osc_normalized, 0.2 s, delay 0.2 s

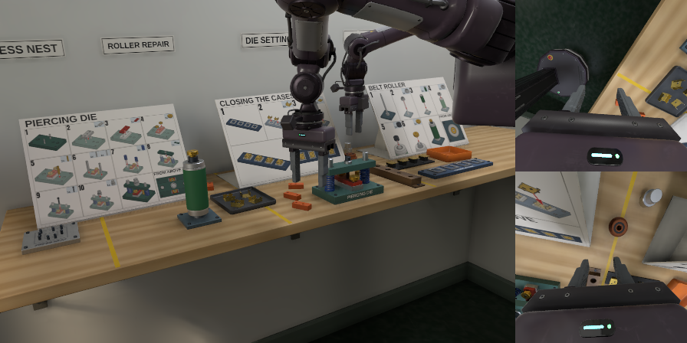R 509 -353 125, 0 0 -100, -22 -98 0, 46. L 404 200 119, 0 0 -100, 100 -10 0, 59. Base. Camera -5 998 399, 55 -79 -28, -83 -55 -5

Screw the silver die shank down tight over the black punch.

[0.141, -0.257, -0.096, -0.005, 0.001, -0.014, 0.17, 0.002, 0.000, -0.001, 0.000, 0.000, 0.000, -0.07, 0.000, 0.000, 0.000]
